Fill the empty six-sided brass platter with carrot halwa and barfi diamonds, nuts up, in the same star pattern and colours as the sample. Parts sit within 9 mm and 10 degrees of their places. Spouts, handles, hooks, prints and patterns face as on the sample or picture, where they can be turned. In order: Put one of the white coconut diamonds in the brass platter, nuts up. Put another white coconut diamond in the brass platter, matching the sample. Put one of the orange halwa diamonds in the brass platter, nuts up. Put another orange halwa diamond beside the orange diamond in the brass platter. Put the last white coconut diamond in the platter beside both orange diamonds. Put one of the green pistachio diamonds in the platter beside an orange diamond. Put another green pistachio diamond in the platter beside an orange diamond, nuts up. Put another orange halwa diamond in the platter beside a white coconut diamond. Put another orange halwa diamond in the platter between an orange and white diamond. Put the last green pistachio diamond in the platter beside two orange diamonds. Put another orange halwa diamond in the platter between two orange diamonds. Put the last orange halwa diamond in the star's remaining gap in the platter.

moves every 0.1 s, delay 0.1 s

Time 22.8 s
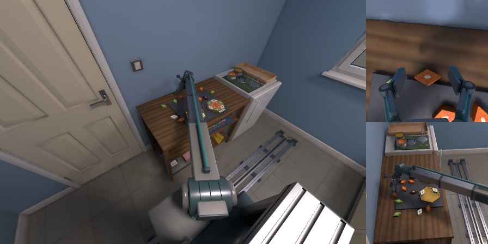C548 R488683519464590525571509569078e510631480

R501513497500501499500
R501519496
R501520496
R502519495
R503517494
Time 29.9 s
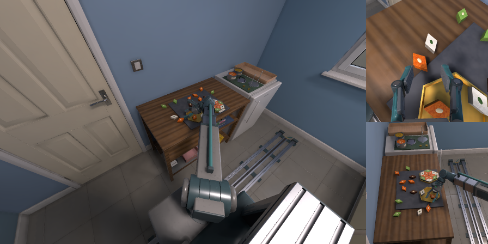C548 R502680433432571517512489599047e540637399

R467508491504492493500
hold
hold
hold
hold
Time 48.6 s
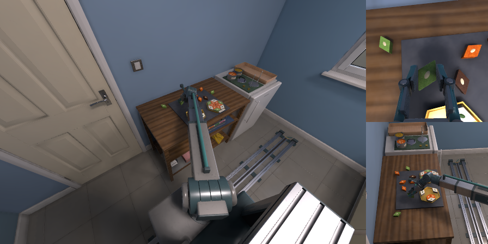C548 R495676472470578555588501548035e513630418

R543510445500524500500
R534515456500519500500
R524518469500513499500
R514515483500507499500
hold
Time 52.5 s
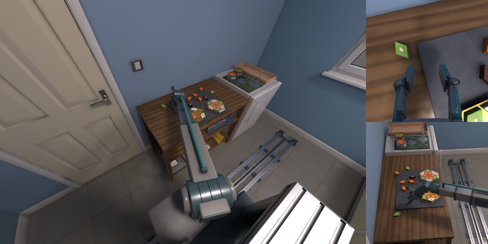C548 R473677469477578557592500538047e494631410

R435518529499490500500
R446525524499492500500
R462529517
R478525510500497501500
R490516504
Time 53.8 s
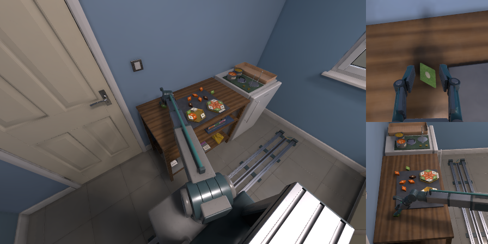C548 R450688479470579554587500549047e475640425

R500513501
R500514501
R500512500
R500510500
hold
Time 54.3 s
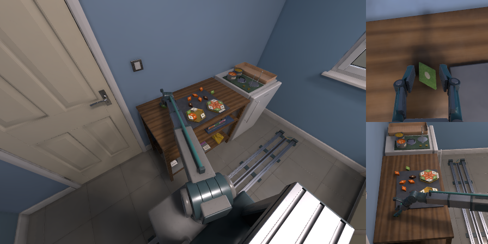C548 R450692480470579554587500549047e475644425

hold
hold
hold
R500500500500500500487
hold
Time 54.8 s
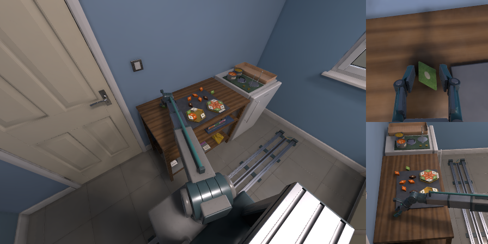C548 R450693480470579554587500549047e475645425

hold
hold
R500499500
R501493500
R501484499
R503469498500499500500
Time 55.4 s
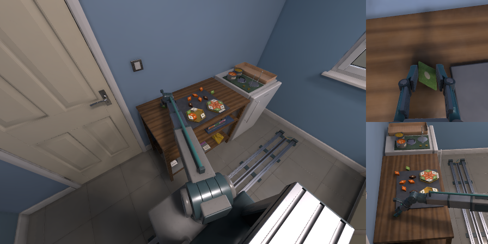C548 R450693480470579554587500549035e475645425

R507458495500497500500
R521455487500494500500
R536460478500490500500
R549471470500487500500
R557482465500485500500
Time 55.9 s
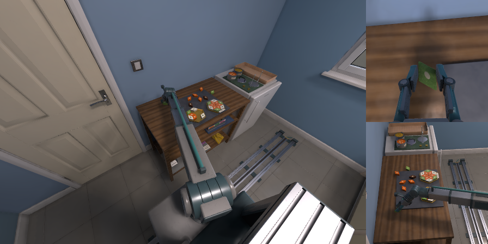C548 R455679476467579552585500553035e481633423

R560490463500484500500
R562495462500483500500
R562498461500483500500
R562500461500483500500
R562500461500483500500
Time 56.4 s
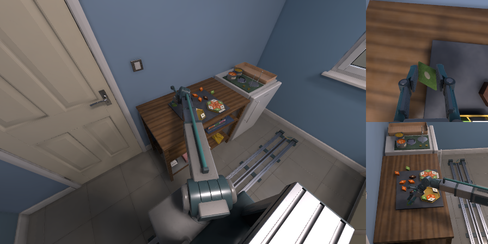C548 R478674463457579544572500570035e505628413

R563500462500483500500
R563500462500483500500
R563501462500483500500
R562502461500483500500
R562503461500483500500
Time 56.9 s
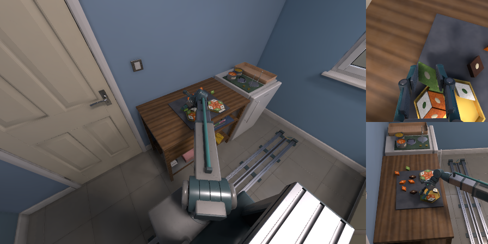C548 R503674448448579533554500584035e530629404

R561507462499483500500
R557512465499484499500
R545517473499488499500
R531519481500492499500
R517516490500495500500
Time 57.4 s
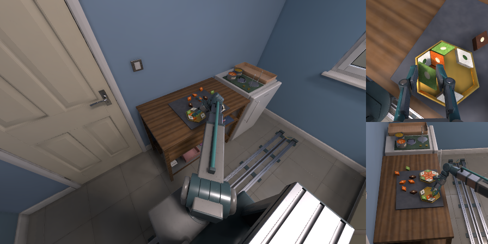C548 R525677434442579521535500594035e552631397

R508510495
hold
hold
hold
R500503500
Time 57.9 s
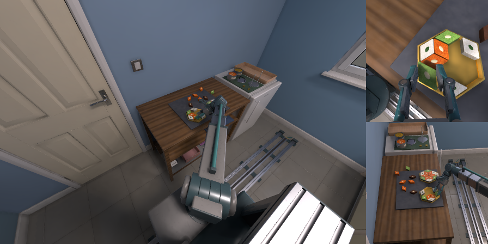C548 R530681431441578519531500595035e556634396

R500507499
R500512499
R500515500
R500517501
R499516501
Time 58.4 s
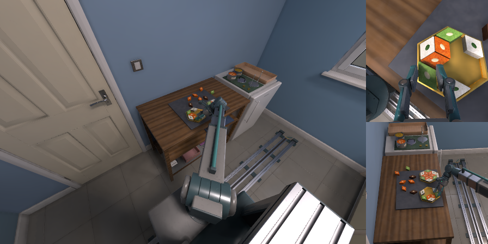C548 R530685431441578519531500595035e556637396

R499512501
R499509500
hold
hold
hold
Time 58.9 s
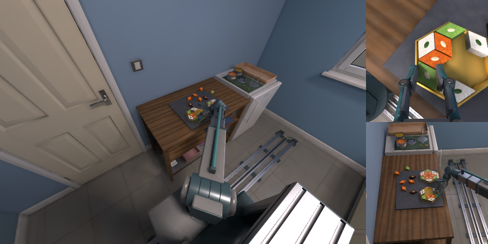C548 R529689431441578519531500595035e556641397

hold
R500500500499500500507
hold
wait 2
R500500500
hold
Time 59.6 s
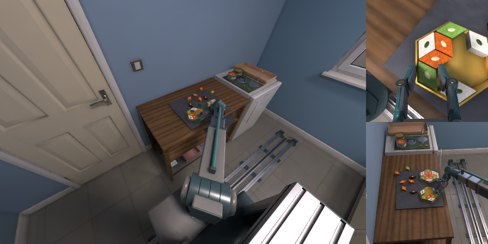C548 R529689431441579518531501595042e556641397

R500496500
R500489500
R499479507500498500500
R496470518500494500500
R493468534500489500505
R489473550500483500500
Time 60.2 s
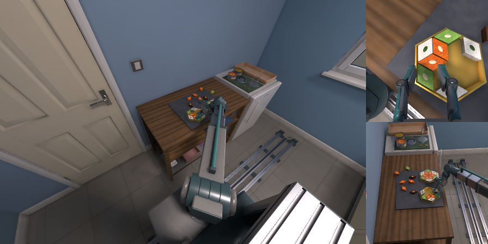C548 R529683434441579517528501596042e556637399

R487481562500479500500
R486489569500477501500
R485494572500476501500
R485497572500476501500
R485499572500475501500
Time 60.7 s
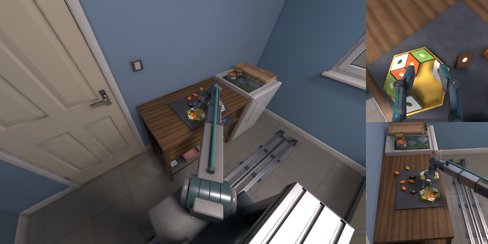C548 R524676458438579499500501600047e554631430

R485500572500475501500
R485501572501475501500
R485502572501476501500
R485506571500476501500
R485512569500477500500
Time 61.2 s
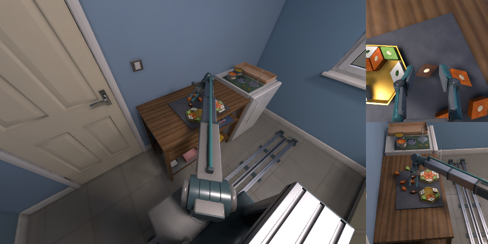C548 R518676486441578479467500595047e549631469

R488519559500480500500
R490523543500486500500
R495521525500491500500
hold
hold
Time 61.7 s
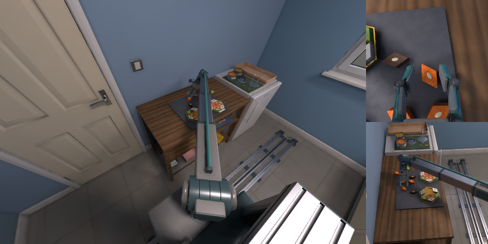C548 R514683504447578467447501585047e542637498

hold
hold
hold
R500505500
R501510500
R501515500
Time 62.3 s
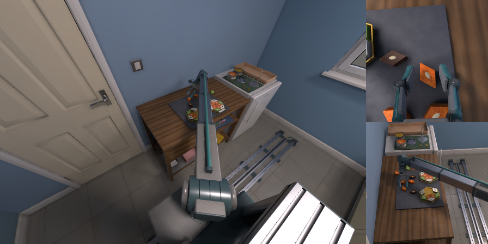C548 R514685505447578466447500585047e542639499

R501516500
R500514500
R500510500
R500506500
hold
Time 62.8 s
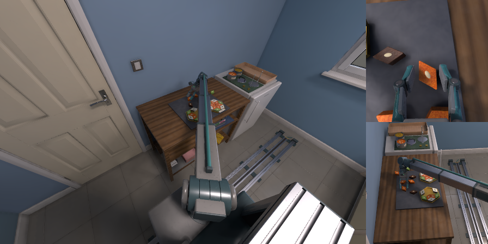C548 R514690505447578466447500585047e542643499

hold
hold
R500500500500500500487
hold
hold
hold
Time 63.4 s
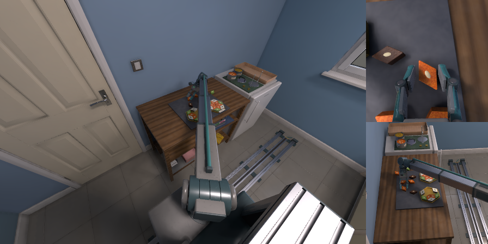C548 R514691505447578466447500585039e542644499

R500499500
R500494500
R500486499
R502473494500503500500
R505463487500506500500
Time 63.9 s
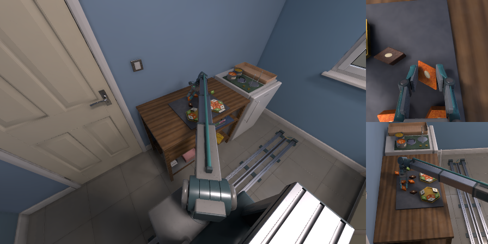C548 R514689505447578466447500585035e542643499

R510462473500512500500
R515468460500518500500
R518478451500522501500
R520486447500524501500
R520492445500525501500
